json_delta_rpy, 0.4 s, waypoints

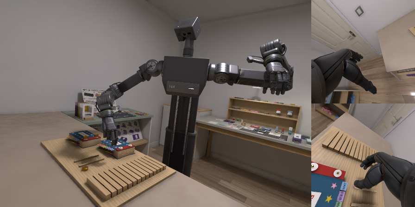R 435 -262 109, -11 0 -99, 68 73 -7, 41, tips 13 12 105, 20 65 105, 5 67 105, -9 34 56, -18 33 50. L 395 360 419, 0 0 -100, -100 0 0, 81, tips 13 10 103, 18 -89 104, 3 -90 105, -11 -90 102, -24 -88 86. Base. Camera 1102 124 400, -96 -27 -12, -28 95 10

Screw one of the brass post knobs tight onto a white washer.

{"right": {"position": {"x": 104.4, "y": -39.3, "z": -11.7}, "rotation": {"roll": -0.3, "pitch": -5.4, "yaw": -35.7}, "grip": 0.44, "thumb": {"thumb_x": 0.0, "thumb_y": 3.3, "thumb_z": -0.5}, "index": {"index_x": 0.0, "index_y": -2.4, "index_z": -0.4}, "middle": {"middle_x": 0.0, "middle_y": -3.0, "middle_z": -0.5}, "ring": {"ring_x": 0.0, "ring_y": 0.0, "ring_z": -0.8}, "little": {"little_x": 0.6, "little_y": 0.0, "little_z": -0.6}}, "left": {"position": {"x": 0.3, "y": 0.0, "z": -0.1}, "rotation": {"roll": 0.1, "pitch": 0.0, "yaw": 0.0}}, "base": {"forward": 0.0, "left": 0.1, "turn_left": 0.0}}
